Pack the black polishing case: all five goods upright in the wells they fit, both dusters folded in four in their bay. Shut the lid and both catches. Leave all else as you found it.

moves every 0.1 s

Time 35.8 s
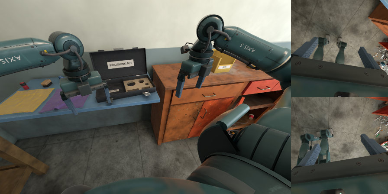C539 R546564337500600500585500553110e610536309 L451572325500600500585500552110e406520265 E468539

hold
R500497500 L500497500
R500490500e500491500 L500490500e500491500
R500482500e500482500 L500482500e500482500
R500476500e500476500 L500476500e500476500
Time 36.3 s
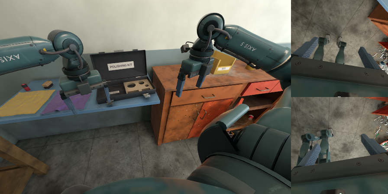C539 R546563337500600500585500553110e610537309 L451572325500600500585500552110e406521264 E468539

R500475500e500476500 L500475500e500476500
R500476500e500476500 L500476500e500476500
R500481500e500479500 L500480500e500478500
R500488500e501486499 L500488500e499486500
R500496500 Le499495500
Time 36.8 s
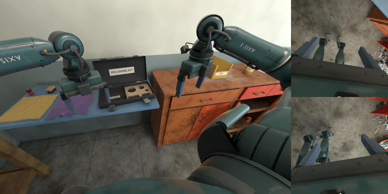C539 R546564337500600500585500553110e610536309 L451573325500600500585500552110e406520265 E468539

L500501500
hold
hold
L500499500
E508500
E530501
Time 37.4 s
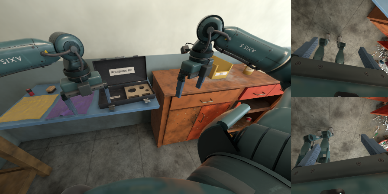C539 R547564337500600500585500552110e611536309 L451573325500600500586500552110e406520265 E469539

E563503
E597505
E623506
E635506
E630506
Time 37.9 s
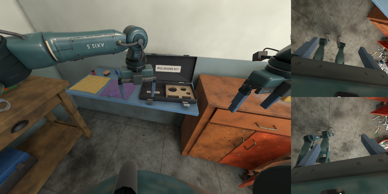C541 R592564303500600500600500506110e635535248 L502572337500600500600500505110e434519306 E497540

E610505
E577503
hold
hold
hold
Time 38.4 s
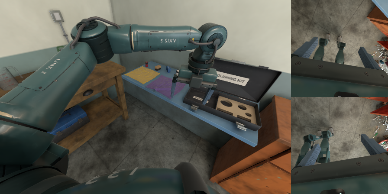C542 R613563262500600500594500466110e631535194 L544572328500600500594500465110e469519327 E520541

hold
hold
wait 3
L501500499499499499500
L503500496498498498500
L506500494497497496500e498499500
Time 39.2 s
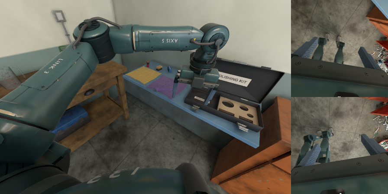C542 R614563261500600500594500465110e631535193 L546572328502600498594498466110e470519327 E520541

L509500491496495494500e497497500
L511499489494493492500e496499501
L513497486492492491500e495499501
L516496484491490490500e494499501
L518494481489488489500e494499501
